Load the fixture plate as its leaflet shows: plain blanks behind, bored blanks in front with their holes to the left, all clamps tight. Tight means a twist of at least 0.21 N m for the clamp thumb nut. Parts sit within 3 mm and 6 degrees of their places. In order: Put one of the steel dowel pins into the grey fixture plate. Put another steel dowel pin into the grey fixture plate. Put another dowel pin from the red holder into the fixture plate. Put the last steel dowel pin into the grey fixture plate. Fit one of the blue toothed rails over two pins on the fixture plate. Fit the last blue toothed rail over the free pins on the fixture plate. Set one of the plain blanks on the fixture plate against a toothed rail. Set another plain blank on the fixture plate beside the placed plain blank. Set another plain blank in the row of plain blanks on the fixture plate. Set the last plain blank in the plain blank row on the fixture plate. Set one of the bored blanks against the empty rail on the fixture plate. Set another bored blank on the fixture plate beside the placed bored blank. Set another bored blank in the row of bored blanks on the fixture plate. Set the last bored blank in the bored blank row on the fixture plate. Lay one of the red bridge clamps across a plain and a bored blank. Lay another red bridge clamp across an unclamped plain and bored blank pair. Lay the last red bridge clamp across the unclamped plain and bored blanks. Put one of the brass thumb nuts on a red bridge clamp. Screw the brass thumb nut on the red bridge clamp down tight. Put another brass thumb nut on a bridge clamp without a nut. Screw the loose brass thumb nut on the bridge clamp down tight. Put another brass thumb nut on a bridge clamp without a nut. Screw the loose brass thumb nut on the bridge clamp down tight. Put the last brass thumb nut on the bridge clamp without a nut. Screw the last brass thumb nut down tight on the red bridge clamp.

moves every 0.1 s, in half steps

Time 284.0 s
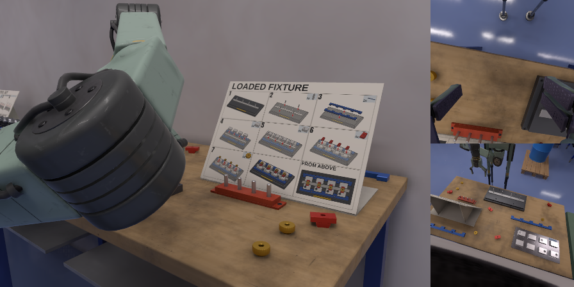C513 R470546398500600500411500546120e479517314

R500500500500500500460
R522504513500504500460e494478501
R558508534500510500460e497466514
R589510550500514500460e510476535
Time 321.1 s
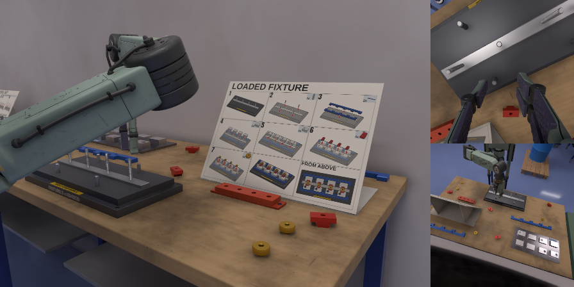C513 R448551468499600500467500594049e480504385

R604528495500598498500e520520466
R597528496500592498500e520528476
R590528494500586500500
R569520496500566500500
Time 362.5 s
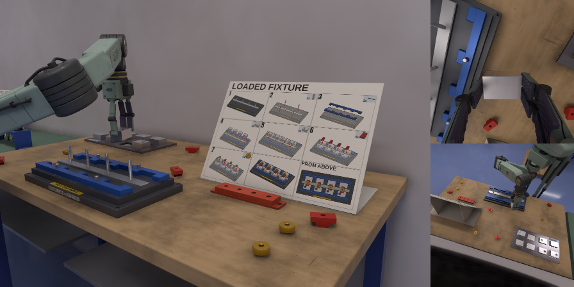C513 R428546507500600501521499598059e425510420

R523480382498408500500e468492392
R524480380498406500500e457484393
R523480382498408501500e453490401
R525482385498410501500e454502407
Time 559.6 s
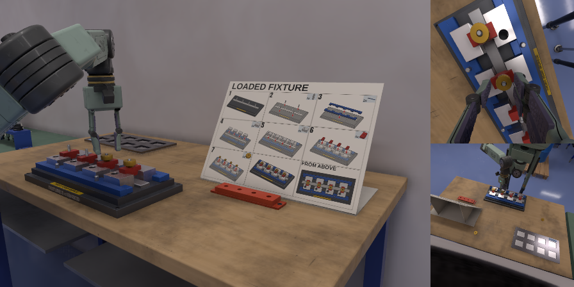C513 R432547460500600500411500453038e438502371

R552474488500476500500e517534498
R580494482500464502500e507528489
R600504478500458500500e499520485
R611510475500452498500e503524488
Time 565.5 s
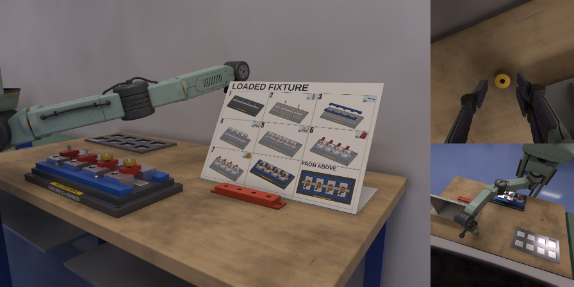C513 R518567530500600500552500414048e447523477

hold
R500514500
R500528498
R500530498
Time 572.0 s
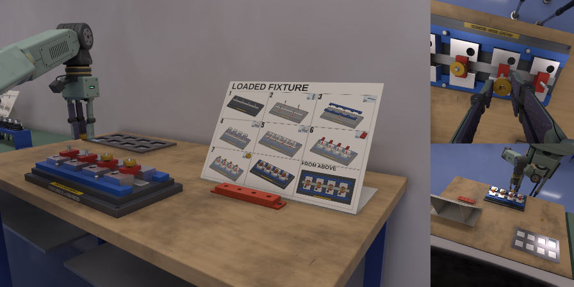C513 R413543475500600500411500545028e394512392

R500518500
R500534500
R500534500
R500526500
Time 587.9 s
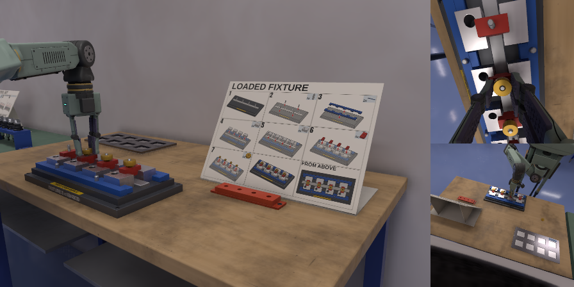C513 R413554474500600500581500559028e387504389

R501500504500612500500e500498500
R501500504500610500500e502500500
R501500504500612498500e502502500
R501500504500612498500e502504499
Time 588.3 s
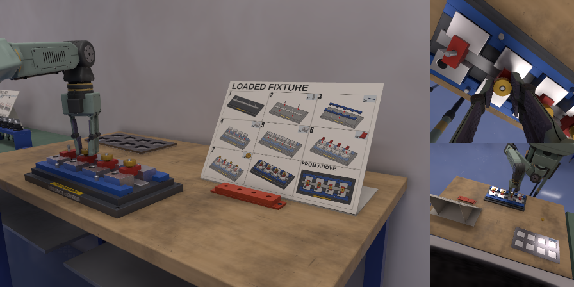C513 R413554475500600499598500482028e387504389

R501500504502614499500e500502500
R501500502502612499500e499500498
R501500502500614498500e502502500
R501500502500612500500e498494501
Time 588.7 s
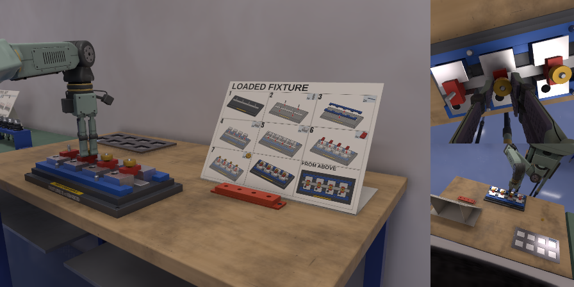C513 R413554475500600500562500422028e387505389

R500500502500612500500e500496502
R500500502500612498500e504504501
R500498502500612498500e500500500
R500498502500612500500e501500502
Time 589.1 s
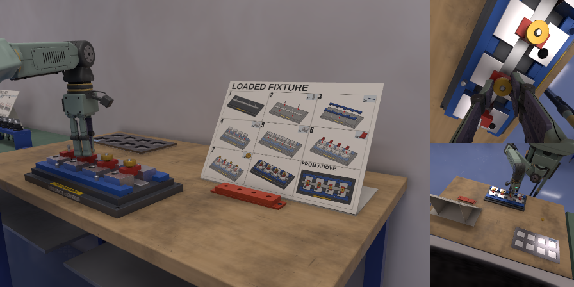C513 R413554475500600500475500403028e387504389

R500498502500610500500e504506501
R500498502500612500500e500496502
R500498502500614500500e500498500
R500498502500614500500e504504501
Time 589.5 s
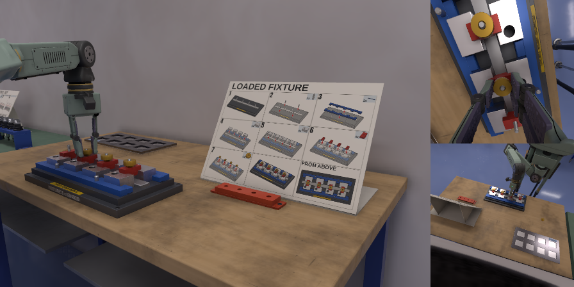C513 R413554475500600500418500443028e387504389

R500498502500604500500e500500500
R500498502500566500500
hold
hold
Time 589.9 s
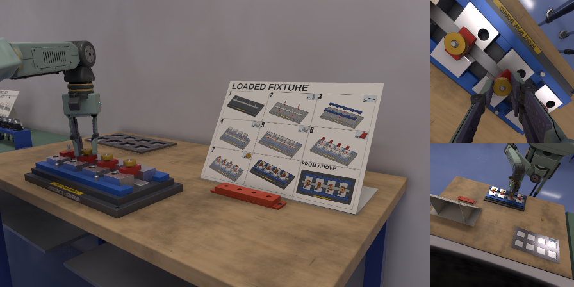C513 R413554475500600499401500488028e387504389

hold
R499498504502456500514
R499498504502410500510e531552501
R500498502500390500500e530550503
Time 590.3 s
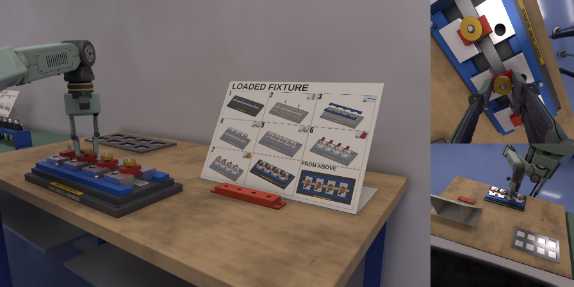C513 R413553475500600500414500449036e390509389

R500502500500390500500e514524501
R500500500500390500500e502504500
R498500500500390500500e502506500
R500500500500390500500e499500498
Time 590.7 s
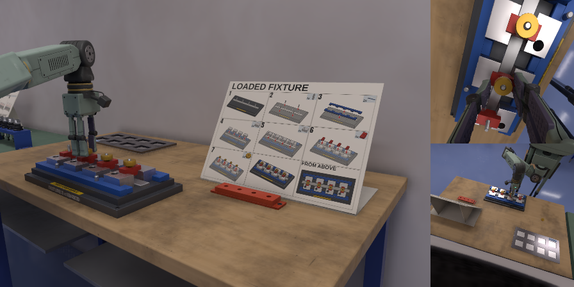C513 R413554475500600500477500403038e392512389

R500500500500388500500e502502500
R500500500500390500500e500500500
R500500500500390500500e499500498
R500500500500388500500e502504500
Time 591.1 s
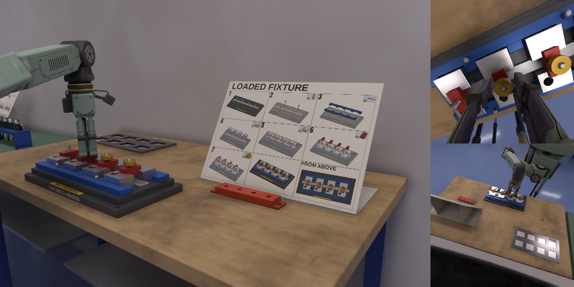C513 R413553475500600500556500417038e392512389

R500500500500388500500e500500500
R500500500500388500500e495492497
R500500500500390500500e498496500
R500500500500390500500e498496500
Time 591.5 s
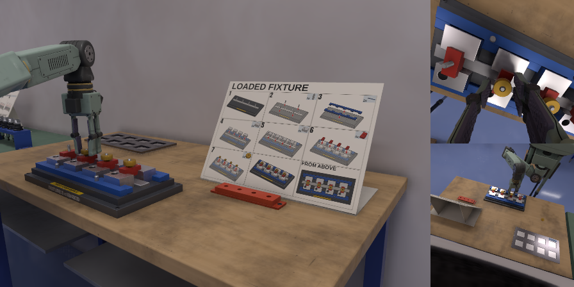C513 R413553475500600500597500474038e392512389

R500500500500390500500e502504500
R500500500500390500500e500500500
R500500500500388500500e500500500
R500500500500390500500e502504500
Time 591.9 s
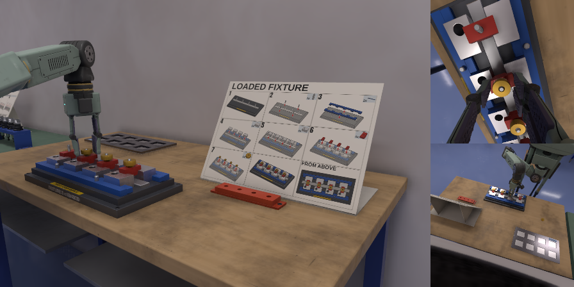C513 R413554475500600500579500561038e392512389

R500500500500390500500e500500500
R500500500500390500500e502504500
R500500500500390500500e502504500
R500500500500390500500e500498502
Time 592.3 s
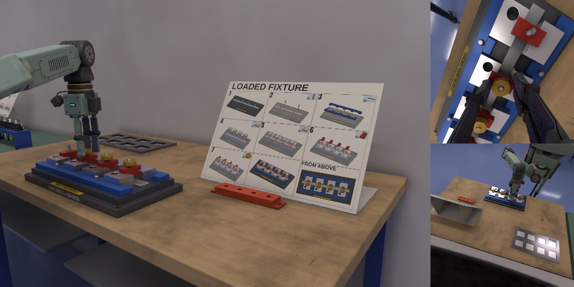C513 R413554475500600500510500599038e392513389

R500500500500390500500e502502500
R500500500500388500500e500498500
R500500500500388500462e506510501
R500500498498390500500e502504500
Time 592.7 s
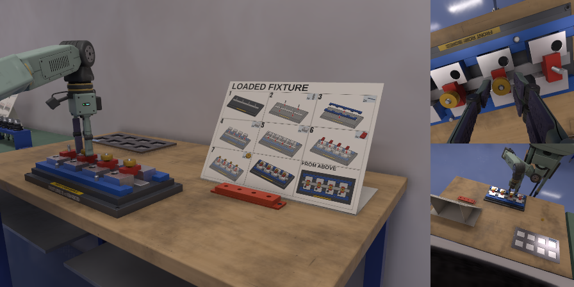C513 R413554475500600500435500576036e393514389

R500500500500396500500e506512501
R500500500500434500500
hold
hold
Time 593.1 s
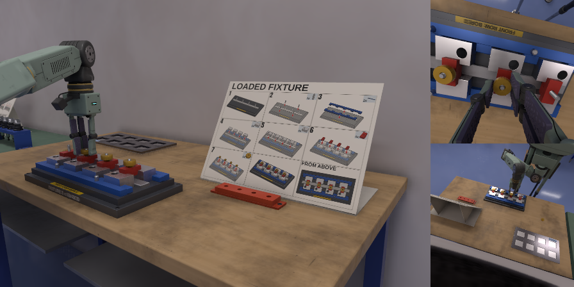C513 R413554475500600500410500544028e394516390

R500500502500500500500
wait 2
R500500502500546500500
R500500502500592500500e475452494
R500500502500610500500
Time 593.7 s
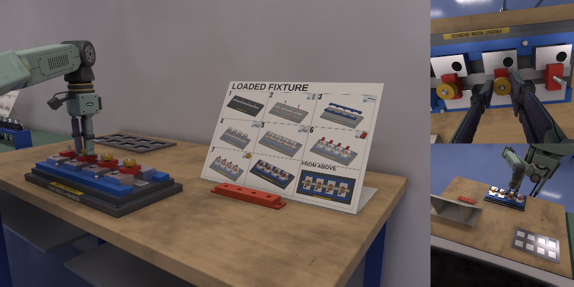C513 R413554475500600500428500570028e391511389

R498500501500612500500
R498500501500612500500e484474498
R498500501500612498500e496494501
R497500503500612498500e496494501
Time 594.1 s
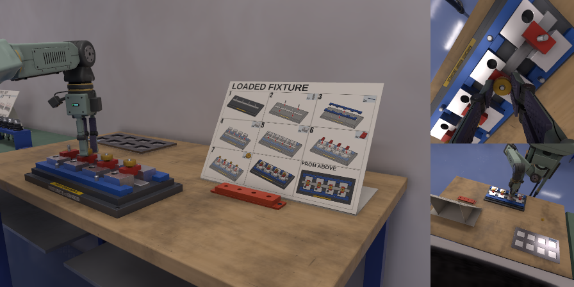C513 R413554475500600500512500599028e387505389

R497500503500614500500e498496500
R499500504502612500500e504506501
R499500504502610500500e500500500
R499500504502610500500e502502500
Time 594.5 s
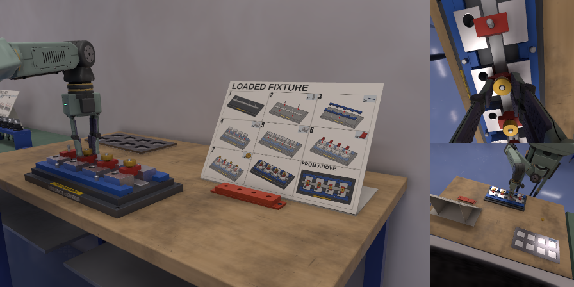C513 R413554474500600499575500566028e387504389

R499500504502610500500e504508499
R499498504502612499500e500502500
R499498504500610498500e502502500
R499498504500610498500e498496500
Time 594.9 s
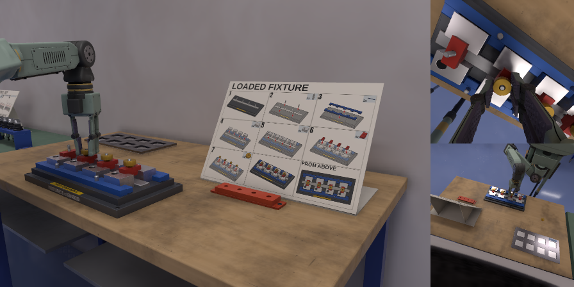C513 R413554474500600499600500491028e387504389

R499498504502610499500e496496499
R501498504502614499500e502504500
R501498504502612499500e500500500
R501498504500612498500e500498500
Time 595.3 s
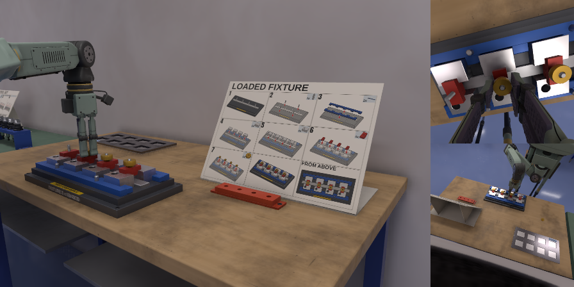C513 R413554474500600500554500416028e387504389

R501498504500612498500e506508501
R501498504500612500500e502502500
R501498504500612500500e500494502
R501498502500610498500e504504501
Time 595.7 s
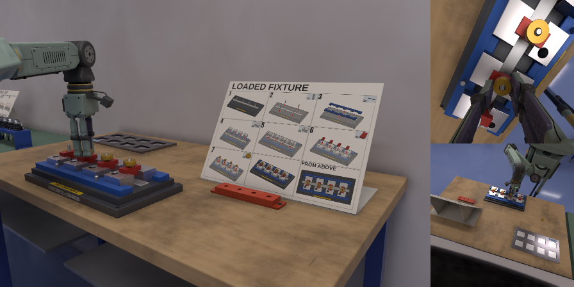C513 R413554475499600500475499403028e387504389

R501498502500610498500e502502500
R501498502500610498500e500498500
R501498502500614498500e500498500
R501498502500614500500e500498500
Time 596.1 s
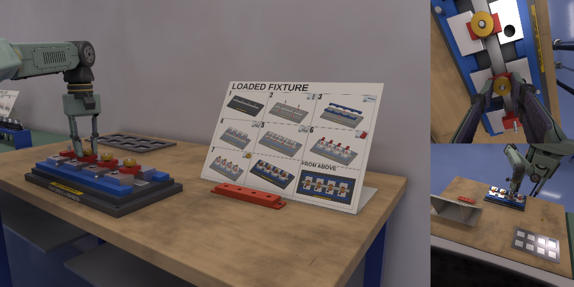C513 R413554475500600499418500442028e387504389

R500498502502606500500e500502500
R500498502500566500500e502506499
R500498502500524500500
hold
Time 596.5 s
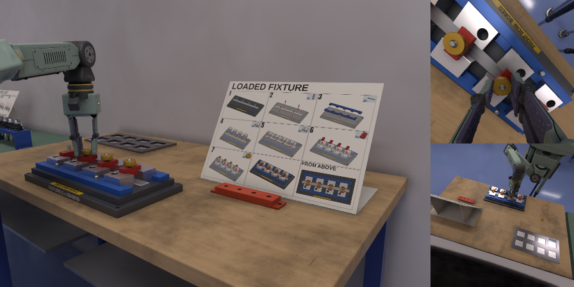C513 R413554475500600499401500489028e388505389

hold
R500498502500454500514
R500498502500408500510
R500498500502388500500
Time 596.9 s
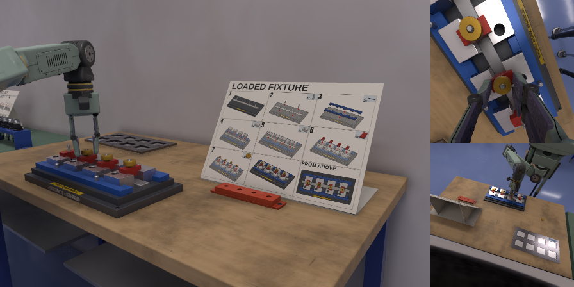C513 R413554475500600499409500459035e390509389

R500500500502388500500e515530499
R500500500500390500500e502504500
R500500500498390500500e500494502
R500500500500390500500e498494501
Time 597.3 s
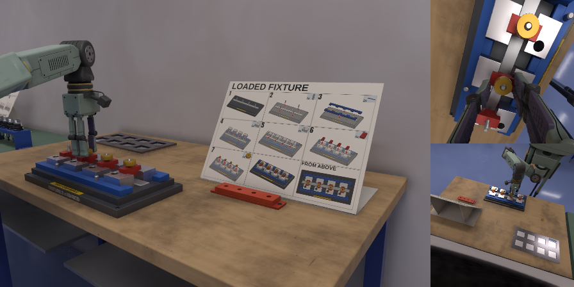C513 R413554475500600500468500405038e392512389

R500500500500390500500e496494499
R500500500500390500500e502504500
R500500500500390500500e500500500
R500500500500390500500e500502498
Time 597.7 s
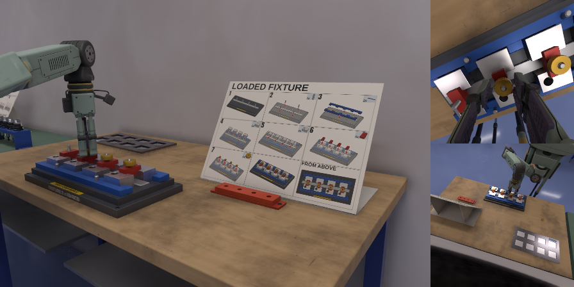C513 R413554475500600500556500417038e392512389

R500500500500388500500e500502498
R500500500500390500500e500500500
R500500500500390500500e502504500
R500500500500390500500e499500498
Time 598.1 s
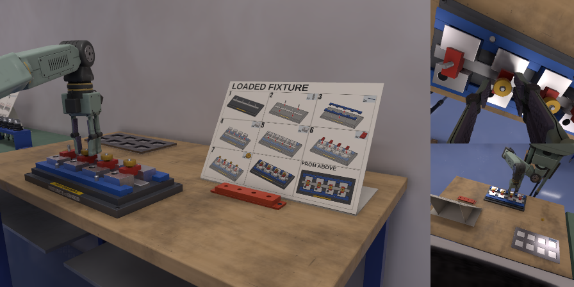C513 R413553475500600500599500484038e392513389

R500500500500388500500e502504500
R500500500500390500500e500500500
R500500500500388500500e494490499
R500500498500388500500e498496501
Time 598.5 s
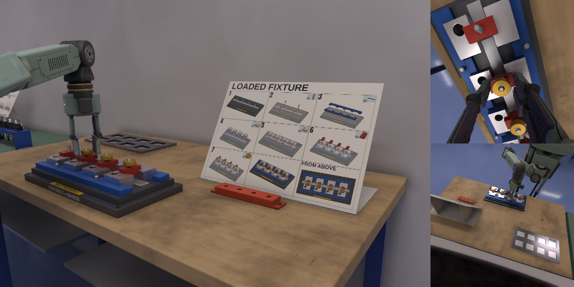C513 R413554475500600500580500560038e392512389

R500500500500390500500e500500500
R500500500500388500500e500500500
R500500500500390500500e503504503
R500500500500390500500e500498502
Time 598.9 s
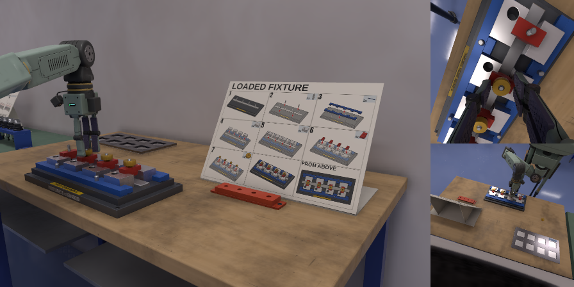C513 R413554475500600500510500599038e392513389

R500500500500388500500e501500502
R500500500498388500500e502500500
R500500500500390500462e504506501
R500500500500388500500e512522503
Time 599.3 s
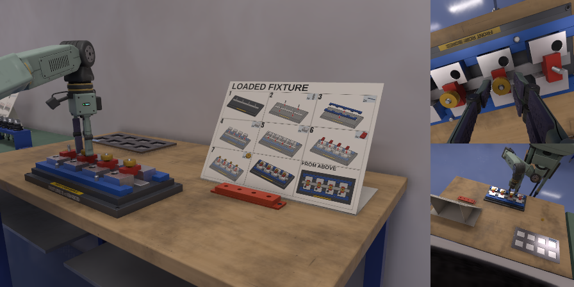C513 R413553475500600500434500575035e392513389

R500500500500396500500
R500502500500436500500
R500502502500476500500
hold
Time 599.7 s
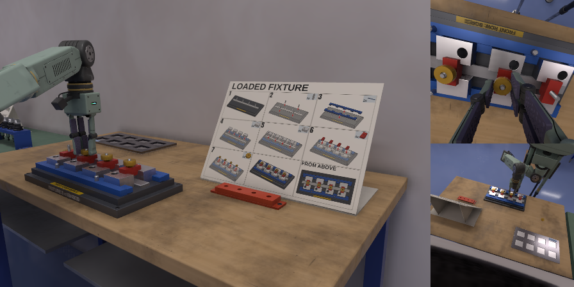C513 R413553475500600500410500544028e395519390

hold
R500502502500548500500
R500502502500592500500e475452492
R499502504500612500500
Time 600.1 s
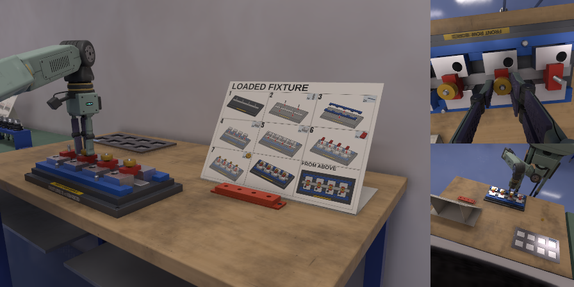C513 R413553475500600500435500576028e393514390

R499502504500612500500
R499502504500614500500e467442499
R499500504500614498500e480466499
R499500504500612498500e496496499
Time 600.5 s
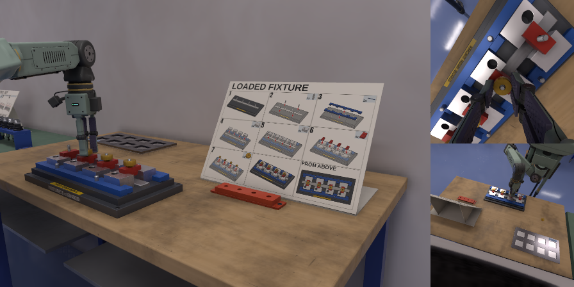C513 R413553474500600499512501599028e387504389

R499500504502612500500e498498500
R499500504502614500500e500500500
R499500504500614498500e504506499
R499500504500614498500e500500500
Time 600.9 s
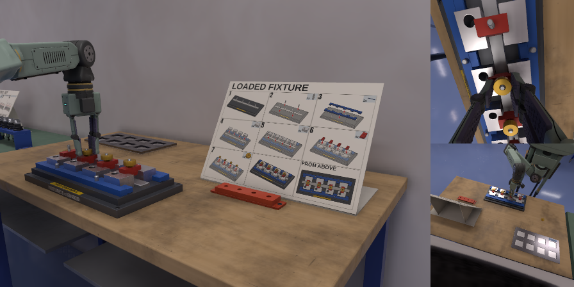C513 R413554474500600499581500559028e387505389

R499500504502610499500e500500500
R501500504502612499500e504508499
R501500504502610500500e500500500
R501500504502612500500e500500500
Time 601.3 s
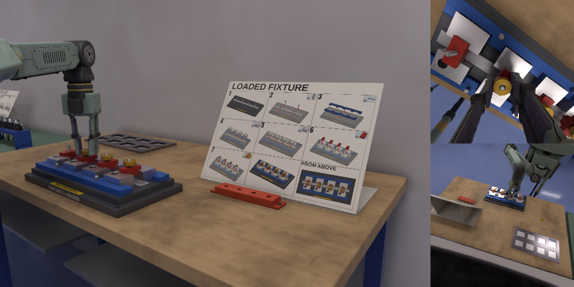C513 R413554475500600500599500483028e387504389

R501500504500614498500e498496500
R501500504500614498500e498498500
R501500502500614498500e502506499
R500500502502614499500e499502498
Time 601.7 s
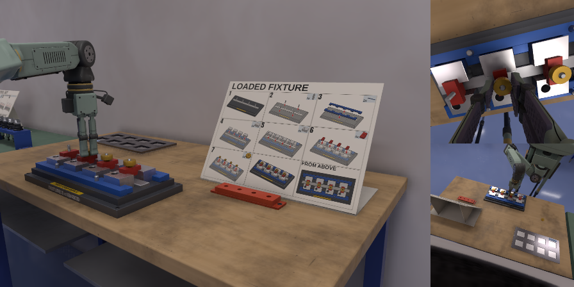C513 R413554475500600499554500416028e387504389

R500500502502612499500e498498500
R500500502500614500500e504504501
R499500504500612500500e501498502
R500500502500612500500e498496501
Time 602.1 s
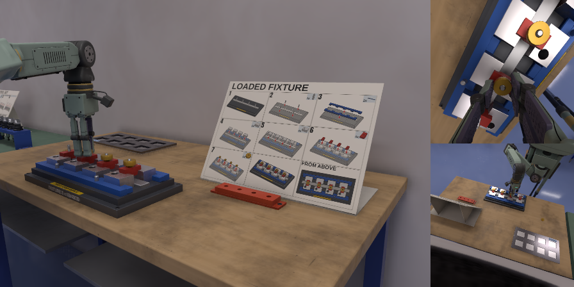C513 R413554475500600499477499403029e387504389

R500500502502616499500e498500500
R499498504500616500500e502500500
R500498502498612501500e505496505
R500500502500610500500e502500500
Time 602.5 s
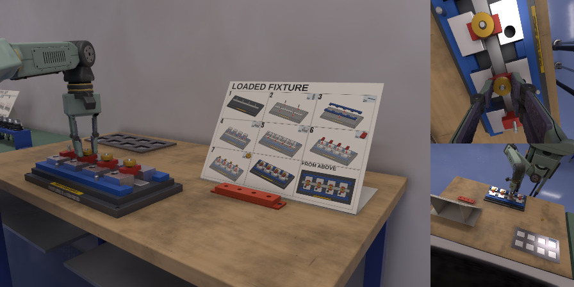C513 R413554475500600499419500442029e387504389

R500500502500608500500e498494501
R500500502500570500500
R500500502502532499500
R499498504502512500500
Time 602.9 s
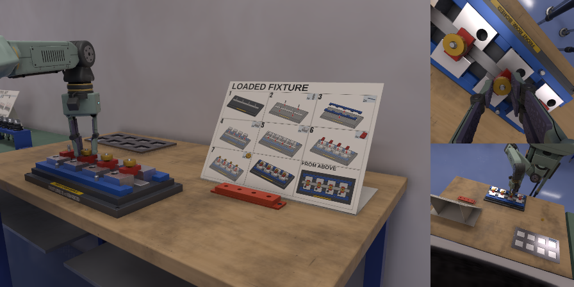C513 R413554475500600500400500492028e386503389

R500498502
R500498502500500500500
hold
R500500502500492500515
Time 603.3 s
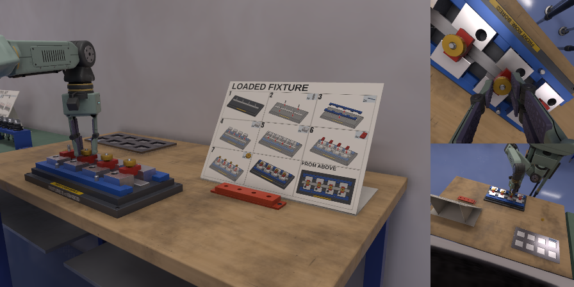C513 R413554475500600500400500493028e386502389

R500498502500454500510
R500498502500410500500e529550499
R500500500500390500500
R500502500500386500500e518534500
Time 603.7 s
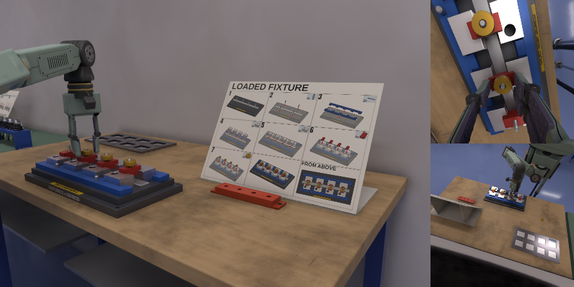C513 R413553475500600500418500442038e391511389

R500502500500388500500e506514499
R500500500500388500500e502504500
R500500500500388500500e500500500
R500500500500388500500e502504500
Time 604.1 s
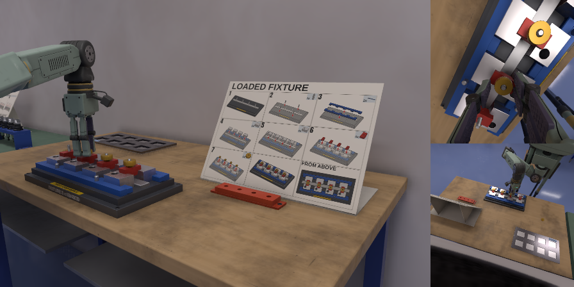C513 R413554475500600500486500401038e392512389

R500500500500386500500e500500500
R500500500500388500462e500500500
R500500498500386500500e498496500
R500500500500392500500e500500500
